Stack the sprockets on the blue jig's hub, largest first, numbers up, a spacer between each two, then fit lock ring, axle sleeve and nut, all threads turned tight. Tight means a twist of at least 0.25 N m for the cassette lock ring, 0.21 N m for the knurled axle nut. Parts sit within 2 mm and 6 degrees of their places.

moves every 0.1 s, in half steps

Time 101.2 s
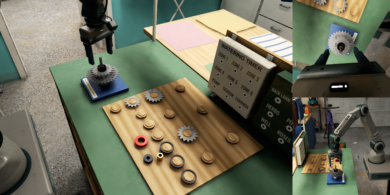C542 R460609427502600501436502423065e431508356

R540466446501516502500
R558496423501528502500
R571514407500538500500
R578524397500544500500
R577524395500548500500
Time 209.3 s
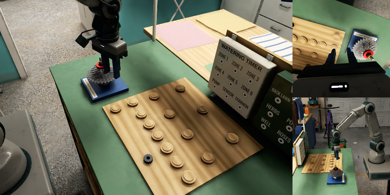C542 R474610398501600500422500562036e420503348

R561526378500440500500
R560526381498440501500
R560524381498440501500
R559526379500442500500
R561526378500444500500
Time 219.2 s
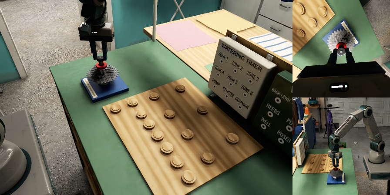C542 R459612429500600500402500518026e420509364

R503502501499616498500
R503502501499618498500
R503502501499618498500
R503502501499616498500
R503502501499616498500
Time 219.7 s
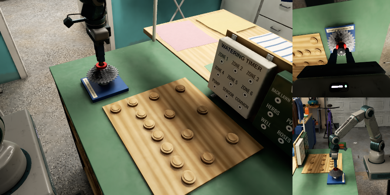C542 R459612429500600500464500593026e416509367

R502502499499616498500
R502502499498618496500
R502502499498616496500
R502502499499616498500e473506518
R502500499500616500500
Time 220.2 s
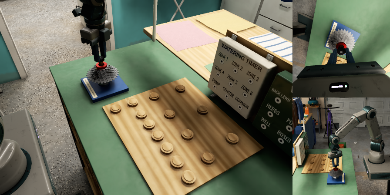C542 R459612429500600500561500580026e411510370

R502500499499618498500
R502500499499618498500
R502500499499616498500
R502500499501616497500
R502500499501616497500
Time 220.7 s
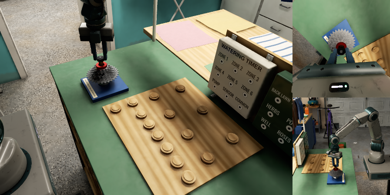C542 R459612429500600500600500500026e405512374

R502500499499616498500
R502500499499610498500e462518529
R502500499499572498500
hold
R502500499499504498500
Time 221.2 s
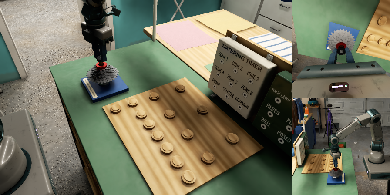C542 R459612429500600500575501434026e398515378

hold
hold
R502500499499500498510
hold
hold
hold
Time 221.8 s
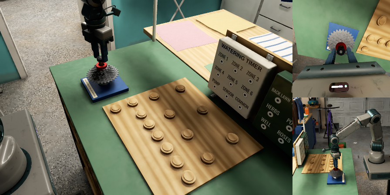C542 R459612429500600500575500434036e398515378

R500500500500474500500
R500500500498428501500
R502500499498392501500
R500498500500378500500
R499500498501378502500
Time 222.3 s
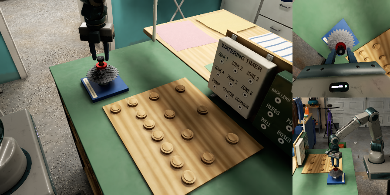C542 R459612429501600500600499502036e403512375

R499500498501378502500
R500500500499376503500
R500498500498376501500e521494487
R500498500500376500500
R500500500501376502500
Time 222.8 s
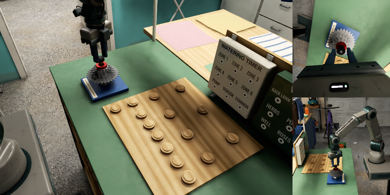C542 R459612429501600500545500589036e409510371

R500500500501376502500
R500500500499378503500
R500500500498378501500
R500500500500376500500
R500500500501376502500
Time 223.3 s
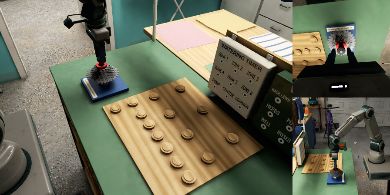C542 R459612429501600500443500582036e415509367

R499500498501376502500e514498492
R500500500500376500500
R500500500500376500500
R500498500500378500500
R502500499500378500500
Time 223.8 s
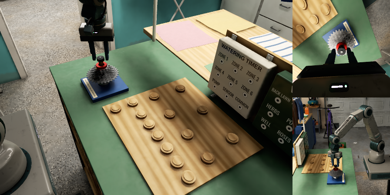C542 R459612429501600500401501488036e420509364

R500500500500376500500
R500500500498376501500
R500500500498376501500
R500500500501376502500
R500500500501376502500e514500492
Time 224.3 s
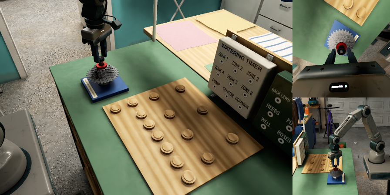C542 R459612429500600500454500411036e425509362

R500500500500376500500
R498500501500378500500
R499500498501378502500
R501500497501376502500
R500502500500376500500
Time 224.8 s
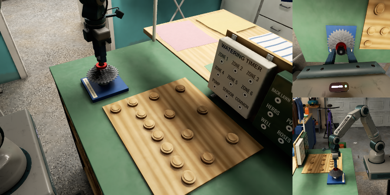C542 R459612429500600500565500424036e429509360

R500502500500402500500
R500500500500448500500
R500500500501484502464
hold
R500500500500502500500
hold
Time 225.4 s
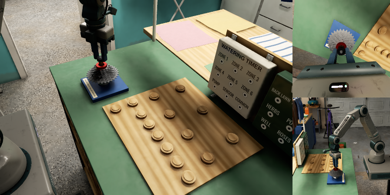C542 R459612429501600500587499451027e432509359

hold
hold
R500500500500546500500
R502500499500590500500
R502500499500614500500e474498511
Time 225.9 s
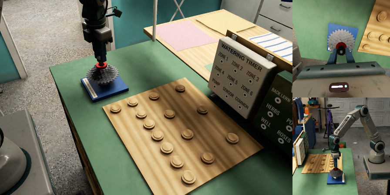C542 R459612429500600500561500421027e430509359

R500500500500616500500
R500500500499616498500
R500500500499616498500
R500500500499616498500
R500500500499616498500
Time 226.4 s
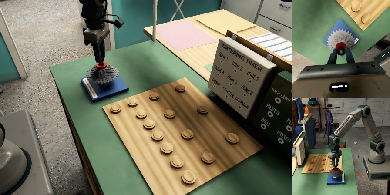C542 R459612429500600500465500406027e425509362

R500500500499616498500
R500500500500616500500
R500500500500616500500
R500500500500616500500
R502500499500616500500
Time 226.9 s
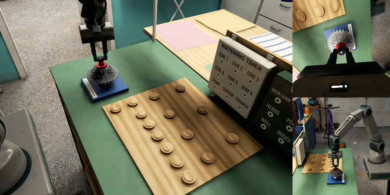C542 R459612429500600500404500471027e421509364

R503502501500616500500
R503502501499616498500
R503502501499616498500e478502514
R503502501499616498500
R503502501499616498500
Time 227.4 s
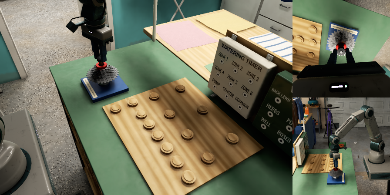C542 R459612429500600500432500573027e417509367

R503502501499616498500
R503502501499616498500
R502502499499616498500
R502502499499616498500
R504502498499616498500
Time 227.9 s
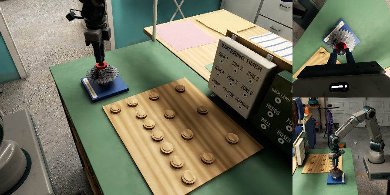C542 R459612429500600500526500597027e412510369

R504500498499616498500e473506518
R504500498499616498500
R504500498499616498500
R504502498499618498500
R504500498499618498500
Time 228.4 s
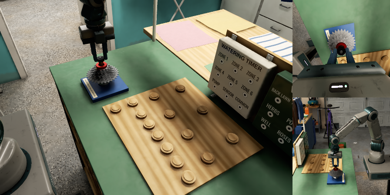C542 R459612429500600500596500529027e406511373

R504500498499616498500
R504500498499616498500
R504500498499616498500
R504500498499608498500e459520531
R504500498499572498500
